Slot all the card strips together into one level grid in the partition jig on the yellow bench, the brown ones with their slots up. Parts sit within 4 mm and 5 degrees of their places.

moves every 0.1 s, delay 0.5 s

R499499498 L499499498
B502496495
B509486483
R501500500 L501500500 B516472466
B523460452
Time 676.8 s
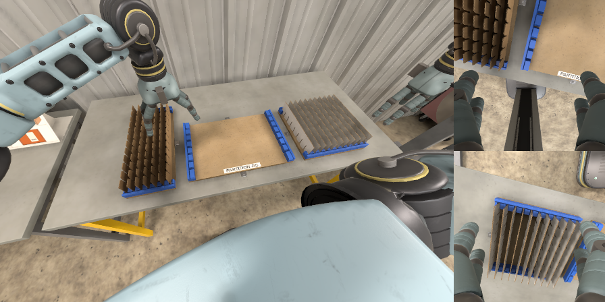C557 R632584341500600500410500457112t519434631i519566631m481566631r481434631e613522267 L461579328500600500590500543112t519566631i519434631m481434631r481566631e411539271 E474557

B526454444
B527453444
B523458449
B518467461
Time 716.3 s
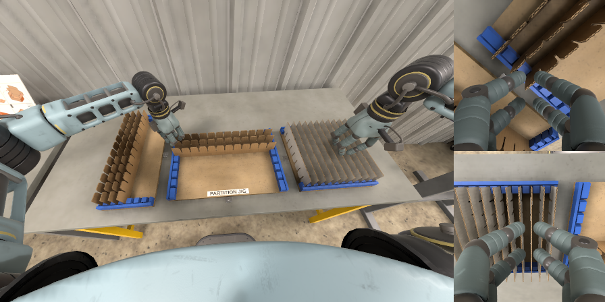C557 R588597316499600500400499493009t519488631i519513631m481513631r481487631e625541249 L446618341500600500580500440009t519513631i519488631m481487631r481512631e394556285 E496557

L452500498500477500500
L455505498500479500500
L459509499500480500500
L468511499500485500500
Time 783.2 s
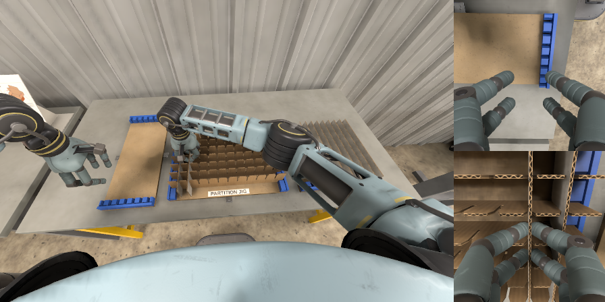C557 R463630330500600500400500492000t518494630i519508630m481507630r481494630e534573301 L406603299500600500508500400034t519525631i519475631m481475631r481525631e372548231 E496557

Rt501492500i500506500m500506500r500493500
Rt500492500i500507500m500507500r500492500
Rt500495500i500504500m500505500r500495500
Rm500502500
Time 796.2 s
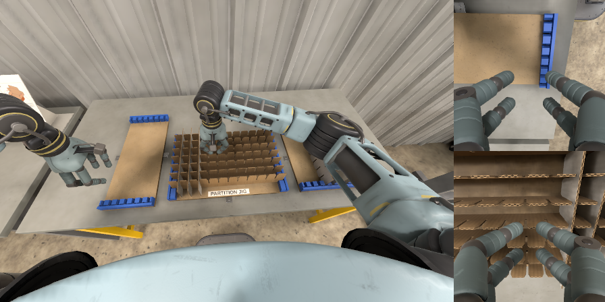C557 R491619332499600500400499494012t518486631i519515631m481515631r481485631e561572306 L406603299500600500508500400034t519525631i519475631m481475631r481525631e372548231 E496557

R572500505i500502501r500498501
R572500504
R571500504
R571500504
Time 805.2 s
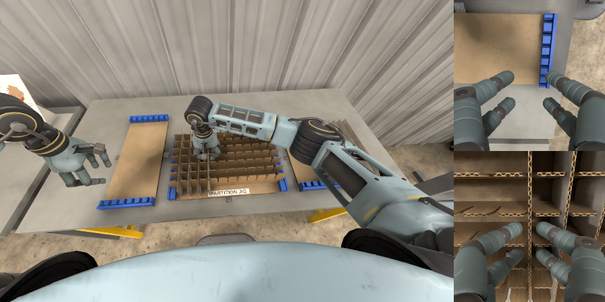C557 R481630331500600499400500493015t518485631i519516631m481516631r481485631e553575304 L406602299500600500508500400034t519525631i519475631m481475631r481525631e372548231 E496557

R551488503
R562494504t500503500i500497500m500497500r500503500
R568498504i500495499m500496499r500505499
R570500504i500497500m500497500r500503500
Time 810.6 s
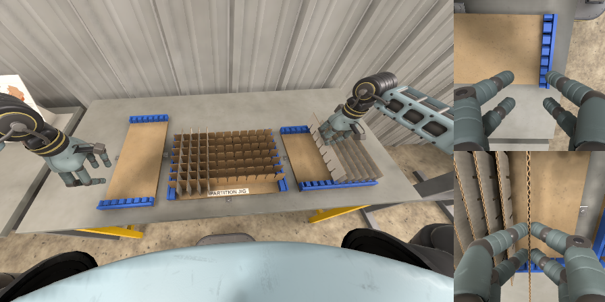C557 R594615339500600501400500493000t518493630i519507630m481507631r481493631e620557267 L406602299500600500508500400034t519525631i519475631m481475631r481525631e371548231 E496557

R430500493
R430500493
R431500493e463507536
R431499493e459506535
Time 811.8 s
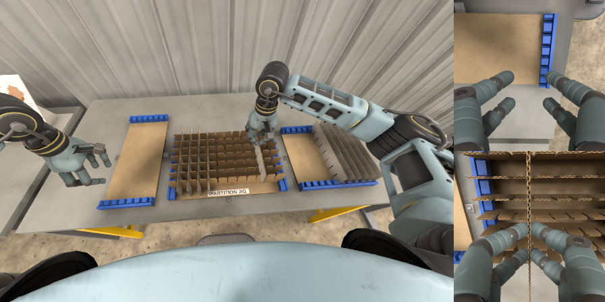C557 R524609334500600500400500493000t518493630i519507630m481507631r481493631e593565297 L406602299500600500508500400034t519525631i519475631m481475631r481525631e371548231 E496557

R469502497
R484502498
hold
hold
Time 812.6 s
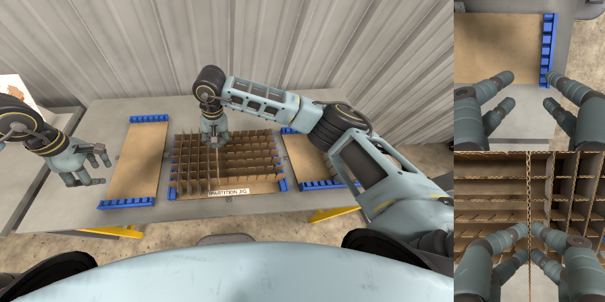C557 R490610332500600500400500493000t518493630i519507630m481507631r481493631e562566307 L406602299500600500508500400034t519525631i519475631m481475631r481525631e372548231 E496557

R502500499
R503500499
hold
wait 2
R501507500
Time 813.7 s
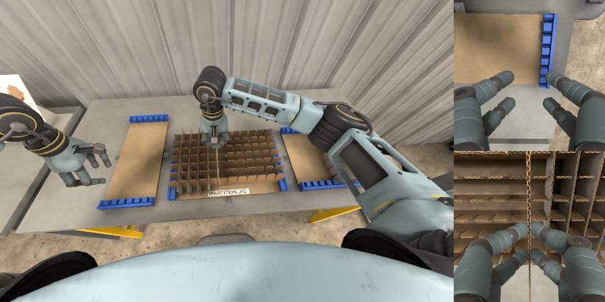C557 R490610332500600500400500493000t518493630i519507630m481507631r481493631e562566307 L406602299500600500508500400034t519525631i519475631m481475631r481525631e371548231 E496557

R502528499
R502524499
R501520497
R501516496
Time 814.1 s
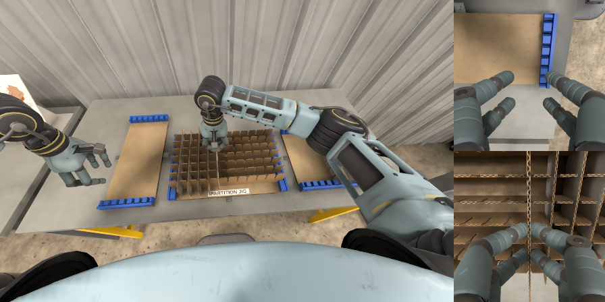C557 R490618332500600500400500493000t518493630i519507630m481507631r481493631e562569306 L406602299500600500508500400034t519525631i519475631m481475631r481525631e372548231 E496557

R501507498501500500500
hold
Rt501509496i500483491
hold
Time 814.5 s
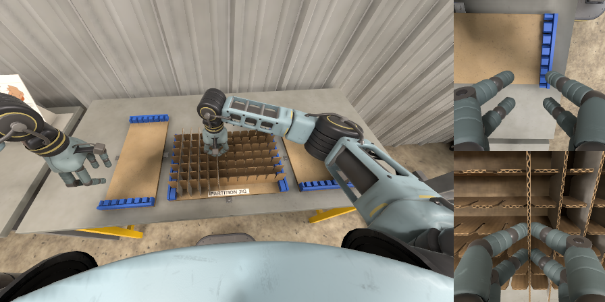C557 R490627333500600500400500493000t518493629i519507630m481507631r481493631e561573305 L406603299500600500508500400034t519525631i519475631m481475631r481525631e371548230 E496557

hold
Rt500505498i500491496m500490496r500510496
R501501499t499500500i500500501m500501500r500501500
Rt500498500i500502500m500502500r500498500
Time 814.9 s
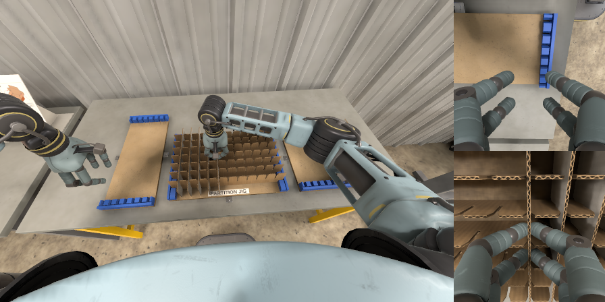C557 R490630332500600501400500493000t518493630i519507630m481507630r481493630e561574305 L406602299500600500508500400034t519525631i519475631m481475631r481525631e371548231 E496557

Rt500496500i500504500m500504500r500496500
Rt500494500i500506499m500507500r500493500
Rt500493501i500507500m500507500r500492500
Rt500496501i500505500m500505500r500495500
R502497499
R502493499
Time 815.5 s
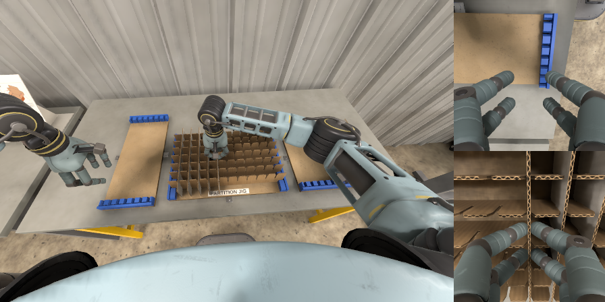C557 R490630332500600501400500493001t518491630i519509631m481509631r481491631e561574305 L406602299500600500508500400034t519525631i519475631m481475631r481525631e371548231 E496557

R502488500
R503479500
R508473500
R520473500
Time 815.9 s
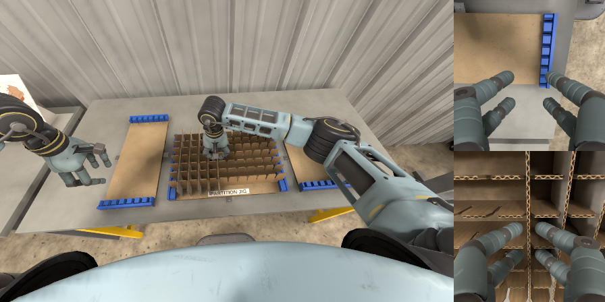C557 R490631332500600500400500493014t518485631i519515631m481515631r481485631e561574304 L406602299500600500508500400034t519525631i519475631m481475631r481525631e372548231 E496557

R535478501
R550487503
R560494504t500503500i500497500m500497500r500503500
R566499504t500503499i500495499m500495499r500505499
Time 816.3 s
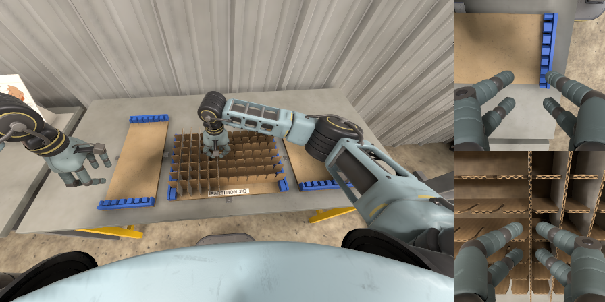C557 R490626332500600501400500493014t518485631i519515631m481516631r481484631e562573305 L406602299500600500508500400034t519525631i519475631m481475631r481525631e372548231 E496557

R568499504t500502500i500497500m500497500r500503500
R569500504t500504499i500495498m500494498r500506498
R569500504t500499500i500501500m500501500r500499500
R570500504t500503499i500494498m500494498r500506498
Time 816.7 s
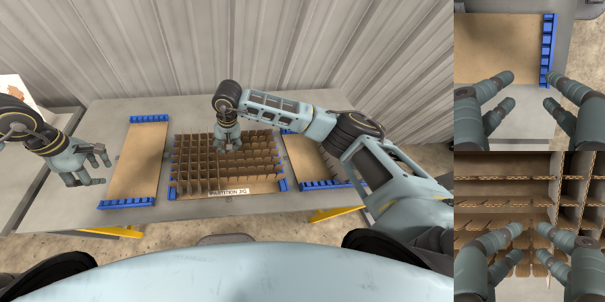C557 R502619333500600501400500493014t518485631i519515631m481516631r481484631e572570305 L406602299500600500508500400034t519525631i519475631m481475631r481525631e372548231 E496557

R569500504t500499501i500502501m500502501r500498501
R569500504t500499501
R569500504i500503502
R568500504
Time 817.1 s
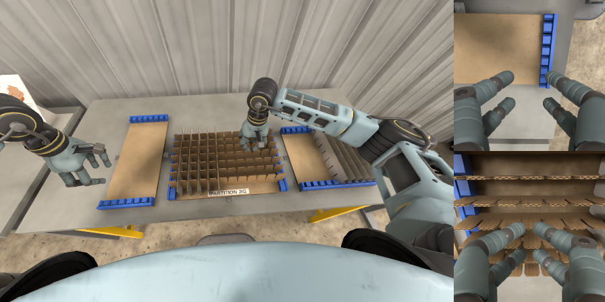C557 R525619335499600501400499493006t518489630i519511630m481511630r481489630e590569298 L406602299500600500508500400034t519525631i519475631m481475631r481525631e371548231 E496557

R568500504
R568500504
R568499504
R568499504
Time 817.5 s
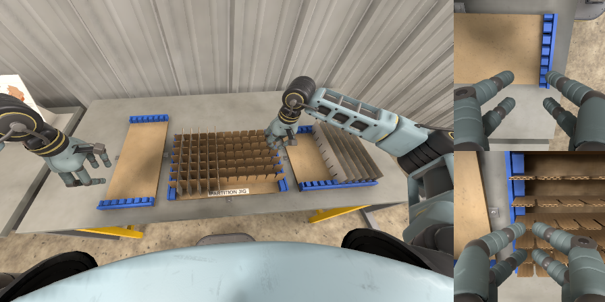C557 R549619336499600501400499493007t518488631i519511630m481511630r481489630e606566287 L406602299500600500508500400034t519525631i519475631m481475631r481525631e371548231 E496557

R567500504
R563504504
R556508503
R543511502
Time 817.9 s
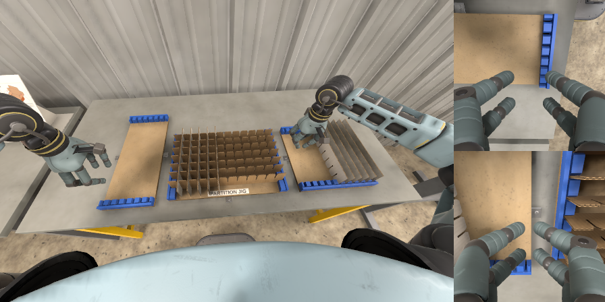C557 R573619338499600501400500493009t518487631i519512631m481512631r481488631e615562276 L406602299500600500508500400034t519525631i519475631m481475631r481525631e371548231 E496557

R530510501
R516507500500500499500
R507503500
hold
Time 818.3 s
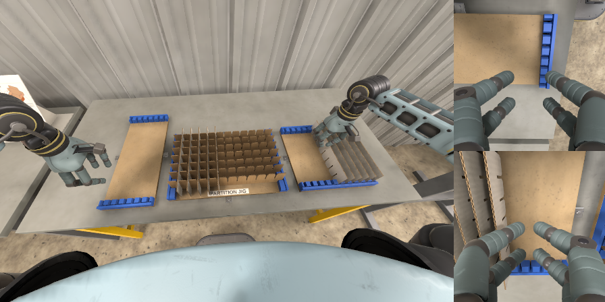C557 R596620340499600500400499493009t518487631i519512631m481512631r481488631e620558268 L406602299500600500508500400034t519525631i519475631m481475631r481525631e371548231 E496557

hold
hold
hold
hold
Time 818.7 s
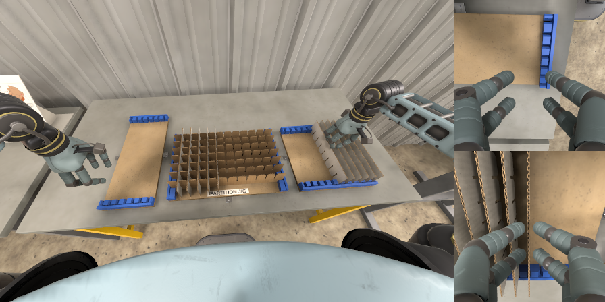C557 R606623340500600500400500493009t518487631i519512631m481512631r481488631e621558265 L406602299500600500508500400034t519525631i519475631m481475631r481525631e371548231 E496557

R498499499
hold
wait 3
R500507499
R499515499
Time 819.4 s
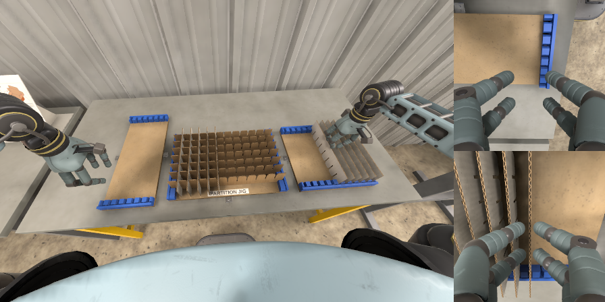C557 R606623340500600500400500493009t518487631i519512631m481512631r481488631e621558266 L406602299500600500508500400034t519525631i519475631m481475631r481525631e371548231 E496557

R499519498
R499516499t500505500i500495500m500496500r500504500
R500511499
Rt500505500i500494500m500496500r500504500
R501502499t500505500i500494500m500496500r500504500
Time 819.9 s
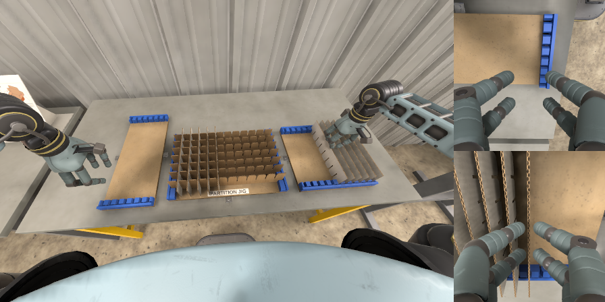C557 R605623340500600500400500493009t518487631i519512631m481512631r481488631e621558266 L406602299500600500508500400034t519525631i519475631m481475631r481525631e371548231 E496557

Rt500500499i500499499m500496500r500504500
Rt500504498i500494497m500496498r500504498
Rt500508495i500487493m500489494r500511494
Rt500513493i500480489m500483490r500517490
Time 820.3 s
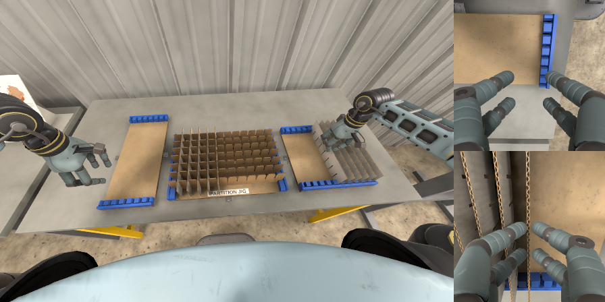C557 R605629340500600500400500493003t518491631i519510631m481510631r481490631e620560266 L406602299500600500508500400034t519525631i519475631m481475631r481525631e371548231 E496557

R500499499t500513494m500483491r500518491
R500492499t500512495r500517491
R499483499
R497470499
R491460498
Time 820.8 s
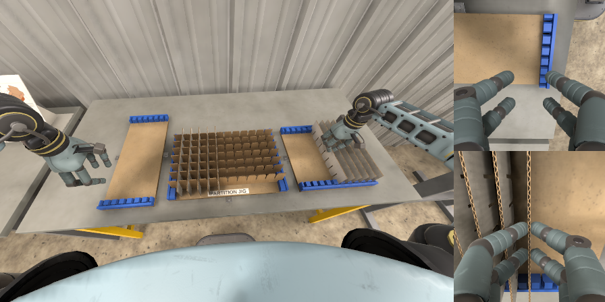C557 R606630340500600500400500493000t518493631i519508631m481507631r481492631e620560266 L406602299500600500508500400034t519525631i519475631m481475631r481525631e371548231 E496557

R478455497e501488502
R464457496
R449468495
R439481494
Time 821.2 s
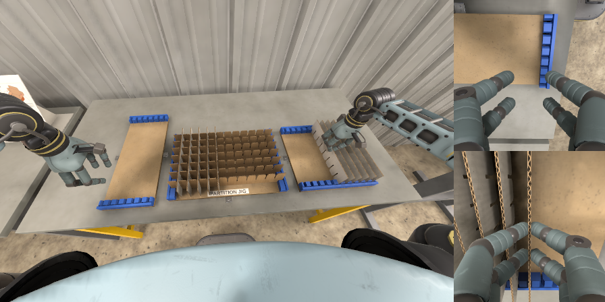C557 R605628340500600500400500493000t518494630i519507631m481507630r481493630e621559266 L406602299500600500508500400034t519525631i519475631m481475631r481525631e371548231 E496557

R433492494
R431497494
R431499494
R431500493
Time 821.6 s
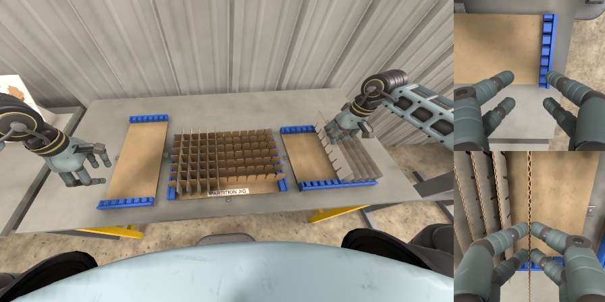C557 R599614340500600501400500493000t518494630i519507631m481507630r481493630e621555266 L406602299500600500508500400034t519525631i519475631m481475631r481525631e371548231 E496557

R431500493
R431500493
R431499493
R431499494
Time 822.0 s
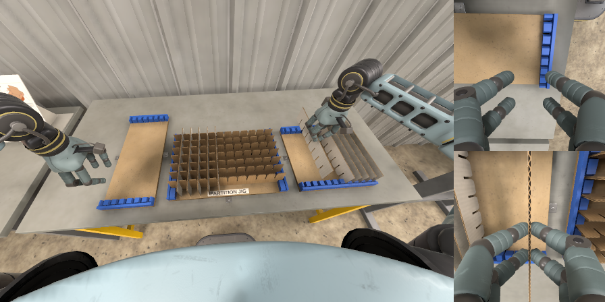C557 R577609338501600501400501493000t518494630i519507631m481507630r481493630e618557273 L406602299500600500508500400034t519525631i519475631m481475631r481525631e371548231 E496557

R431499494
R432500493e454505531
R432500493e450502529
R433499493
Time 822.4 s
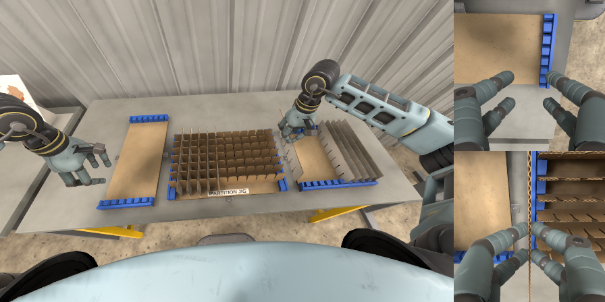C557 R553609336501600500400501493000t518494630i519507631m481507630r481493630e609561285 L406602299500600500508500400034t519525631i519475631m481475631r481525631e371548231 E496557

R437500494
R443500494
R456501495
R470502496
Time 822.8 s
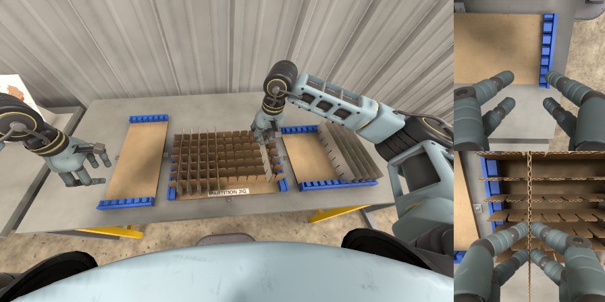C557 R529609335501600500400501493000t518494630i519507631m481507630r481493630e594565297 L406602299500600500508500400034t519525631i519475631m481475631r481525631e371548231 E496557

R485502498
hold
hold
R501500499
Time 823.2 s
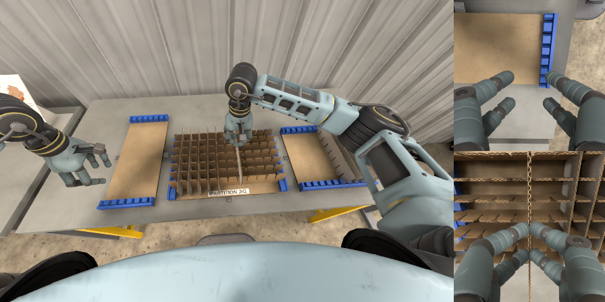C557 R507609333501600500400501493000t518494631i519507631m481507630r481493630e577565305 L406602299500600500508500400034t519525631i519475631m481475631r481525631e371548231 E496557

hold
hold
hold
R502500499
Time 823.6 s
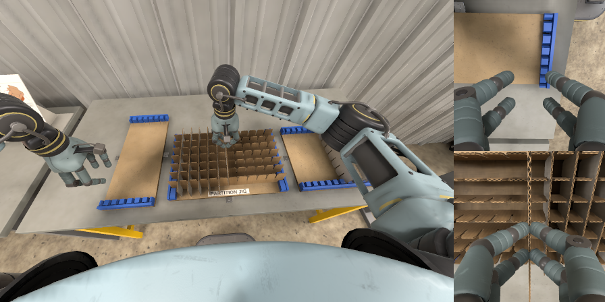C557 R498610332501600500400501493000t518494631i519507631m481507630r481493630e570565306 L406602299500600500508500400034t519525631i519475631m481475631r481525631e372548231 E496557

R503500499
hold
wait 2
R501507500
R502515500
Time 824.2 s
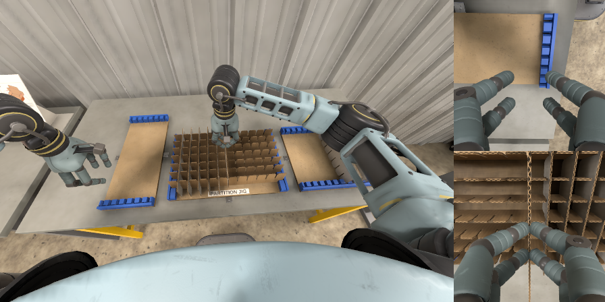C557 R498610332500600500400500493000t518494631i519507631m481507630r481493630e570566306 L406602299500600500508500400034t519525631i519475631m481475631r481525631e371548231 E496557

R502525500
R502529499
R501530499
R501530499
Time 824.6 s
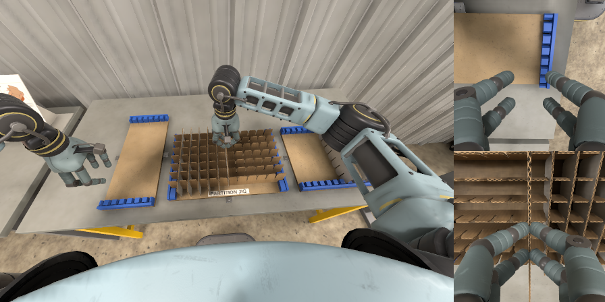C557 R499610332500600500400500493000t518494631i519507631m481507630r481493630e570566306 L406602299500600500508500400034t519525631i519475631m481475631r481525631e371548231 E496557

R501527499
R501524499
R502520496
R502513497
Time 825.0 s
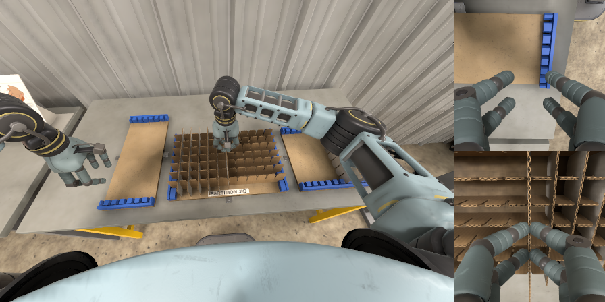C557 R499618333500600500400500493000t518494631i519507631m481507630r481493630e570568306 L406602299500600500508500400034t519525631i519475631m481475631r481525631e371548231 E496557

R502507498
hold
hold
R501502499t500509496i500485493m500487494r500512494
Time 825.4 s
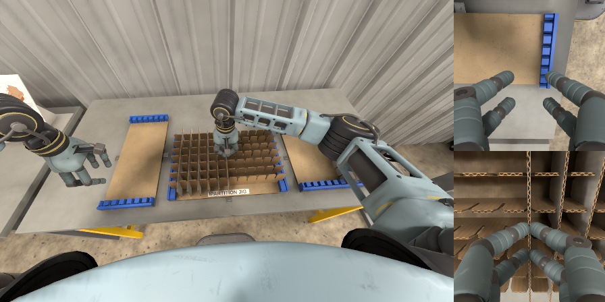C557 R499627333500600499400500493000t518493631i519507630m481507630r481493630e570572304 L406603299500600500508500400034t519525631i519475631m481475631r481525631e371548230 E496557

Rt500503499i500495498m500496498r500504498
Rt500499500i500501500m500501500r500499500
Rt500497500i500503500m500503500r500497500
Rt500495500i500505500m500505500r500495500
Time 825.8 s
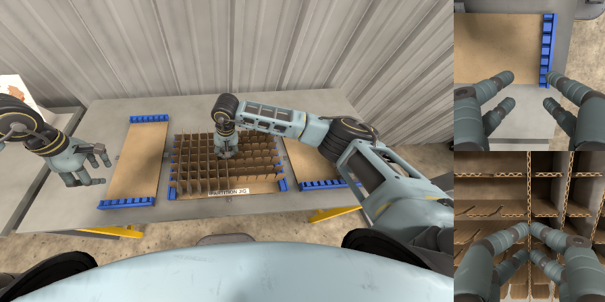C557 R499629333500600501400500493000t518493631i519507630m481507630r481493630e570573304 L406602299500600500508500400034t519525631i519475631m481475631r481525631e371548231 E496557

Rt500492500i500507500m500508500r500492500
Rt500494500m500506501r500494501
R501497499
R501494499
R502488499
R506481499
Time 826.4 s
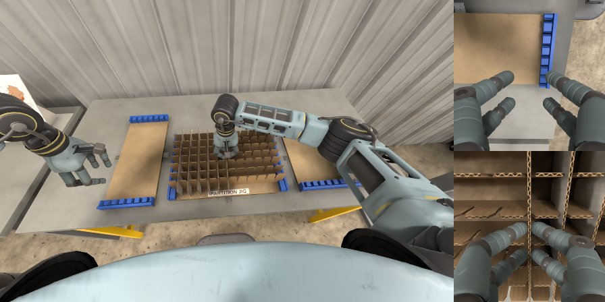C557 R499630333500600500400500493005t518489631i519511631m481511630r481489630e570573304 L406602299500600500508500400034t519525631i519475631m481475631r481525631e371548231 E496557

R511475500
R524475501
R538480502
R551488503
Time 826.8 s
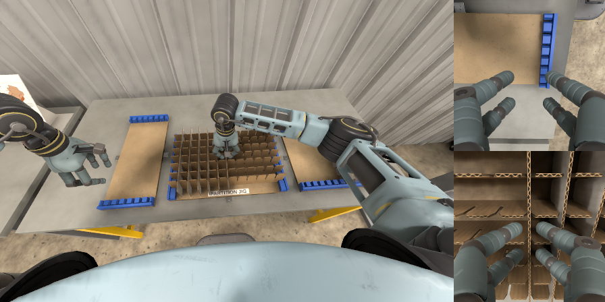C557 R499629333500600500400500493015t518484631i519516631m481516631r481485631e570573304 L406602299500600500508500400034t519525631i519475631m481475631r481525631e371548231 E496557

R560495504t500501500i500499500m500499500r500501500
R564499504t500503499i500494498m500494498r500506498
R566499504t500503500i500497500m500497500r500503500
R566500504t500504499i500494498m500493498r500507498
